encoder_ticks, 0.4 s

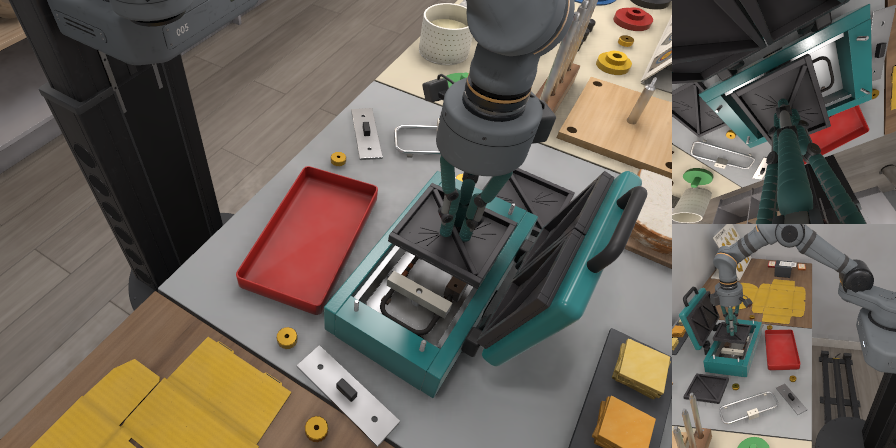R joints 33 -38 52 75 -17 62 -28, 645 -50 122, 0 0 -100, 27 -96 0, 13. Torso joints 802. Base. Camera 748 -508 647, -35 54 -77, 84 55 1
2426,1619,2637,2903,1857,2756,1728,13,802,0,0,2048

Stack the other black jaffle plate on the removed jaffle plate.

2324,1618,2659,2854,1849,2787,1820,7,802,0,0,2048
